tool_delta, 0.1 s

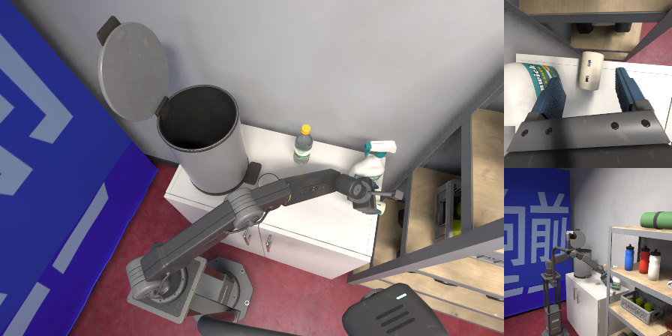R 331 863 307, 62 79 5, -7 12 -99, 73. Camera 973, -7 89 45, 100 8 0

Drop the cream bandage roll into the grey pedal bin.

R496498520500501499500
